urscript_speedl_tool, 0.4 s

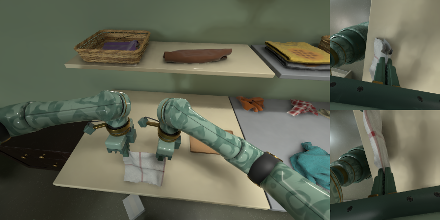R -15 454 206, -19 97 -13, 9 15 98, 3. L -141 445 217, -1 99 -15, 11 15 98, 3. Base. Head 6 46. Camera 1407, 0 72 70, 100 0 0

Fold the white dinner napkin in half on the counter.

speedl(in_tool([-0.001, 0.062, 0.010, -0.02, 0.00, 0.01]), a=5) # right
rq_move(252) # right
speedl(in_tool([0.000, 0.064, 0.010, -0.01, -0.01, -0.01]), a=5) # left
rq_move(248) # left
set_base([0.000, 0.000, 0.000])
set_head([0.00, 0.00])
